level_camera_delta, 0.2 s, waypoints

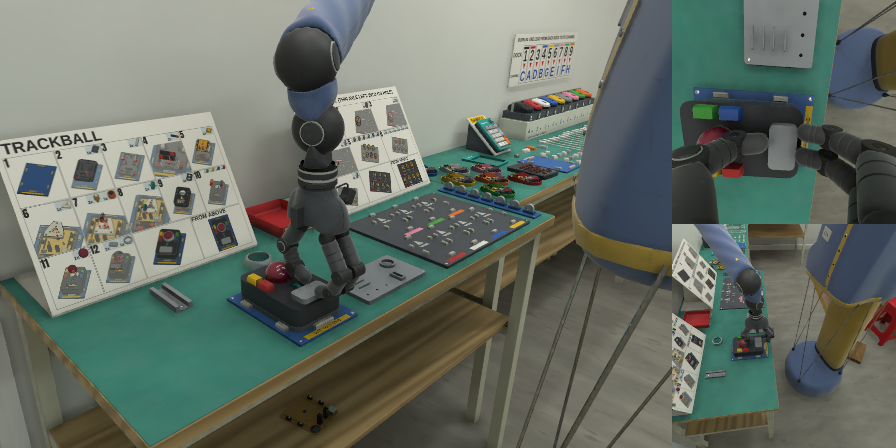R -20 434 782, 1 100 1, 72 0 -70, 31, tips 0 -30 159, 15 24 160, -15 24 159. Camera 483, 1 38 92, 100 -3 0

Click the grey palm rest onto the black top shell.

R501490500499501500502t500500500i500503500m500501500
